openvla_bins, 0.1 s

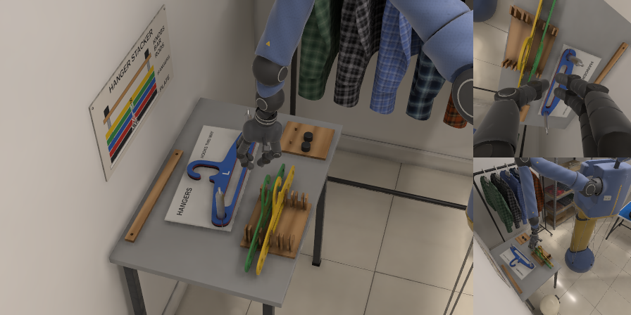R 55 9 2074, -12 63 77, -99 -7 -10, 8, tips 0 -16 177, 15 14 178, -15 14 178. Base. Camera 2504, -3 -71 -71

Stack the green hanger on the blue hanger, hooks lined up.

133 133 125 122 145 134 14 128 128 128 128 128 128 128 128 128 128 128 128
